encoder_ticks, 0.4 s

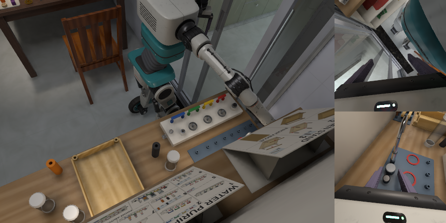R joints 16 91 -68 52 -92 80 -46, 15 -792 45, -71 -14 -69, -20 98 0, 56. L joints 145 -2 -112 118 -41 53 -31, 241 -39 228, 0 0 -100, -84 54 -1, 128. Torso joints 383. Base. Camera -585 -884 1164, 34 40 -85, 84 -53 9
2227,3086,1275,2643,1002,2957,1519,56,3696,2021,774,3394,1580,2647,1700,128,383,0,0,2048

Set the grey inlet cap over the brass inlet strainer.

2203,3084,1249,2637,1035,2910,1520,56,3696,2022,774,3394,1580,2647,1700,128,383,0,0,2048
